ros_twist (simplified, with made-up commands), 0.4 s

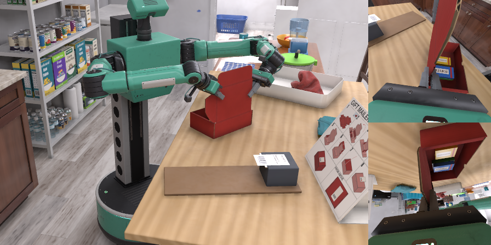R 615 20 192, 0 76 -65, -100 -3 -4, 3. L 609 201 159, 4 -77 -64, -100 -2 -3, 6. Base. Camera 1825 -1113 838, -72 56 -42, 61 79 1

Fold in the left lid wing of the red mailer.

right_twist: {linear: {x: 0.000, y: 0.000, z: 0.000}, angular: {x: 0.00, y: 0.00, z: -0.01}}
right_gripper: {position: 0.025}
left_twist: {linear: {x: 0.000, y: 0.000, z: 0.000}, angular: {x: 0.00, y: 0.00, z: 0.00}}
left_gripper: {position: 0.004}
cmd_vel: {linear: {x: 0.000, y: 0.000}, angular: {z: 0.000}}
